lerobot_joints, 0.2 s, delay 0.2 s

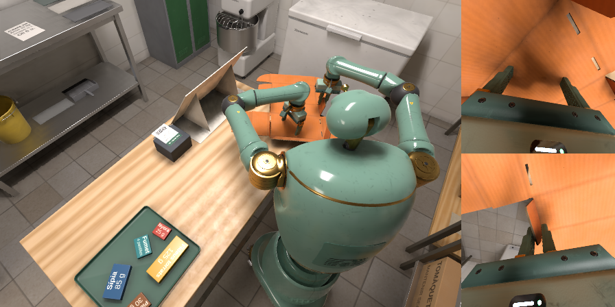R joints 118 17 -103 68 136 -104 89, 637 -105 47, -1 0 -100, 13 99 0, 15. L joints 107 24 -89 103 125 -110 53, 509 66 15, 1 -1 -100, 88 47 0, 96. Torso joints 165. Base. Camera -305 355 911, 59 0 -81, 0 -100 0
{"right_j1.pos": 118.3, "right_j2.pos": 16.7, "right_j3.pos": -102.6, "right_j4.pos": 67.5, "right_j5.pos": 136.2, "right_j6.pos": -103.5, "right_j7.pos": 88.8, "right_grip.pos": 13, "left_j1.pos": 107.0, "left_j2.pos": 24.3, "left_j3.pos": -89.0, "left_j4.pos": 103.1, "left_j5.pos": 125.1, "left_j6.pos": -110.2, "left_j7.pos": 52.7, "left_grip.pos": 87, "t1.pos": 164.9, "forward.pos": 0.0, "left.pos": 0.0, "turn_left.pos": 0.0}

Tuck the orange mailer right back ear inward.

{"right_j1.pos": 118.3, "right_j2.pos": 16.7, "right_j3.pos": -102.6, "right_j4.pos": 67.6, "right_j5.pos": 136.1, "right_j6.pos": -103.5, "right_j7.pos": 88.9, "right_grip.pos": 4, "left_j1.pos": 106.5, "left_j2.pos": 24.2, "left_j3.pos": -89.3, "left_j4.pos": 103.5, "left_j5.pos": 123.9, "left_j6.pos": -110.0, "left_j7.pos": 53.1, "left_grip.pos": 87, "t1.pos": 164.5, "forward.pos": -0.1, "left.pos": 0.1, "turn_left.pos": 0.0}
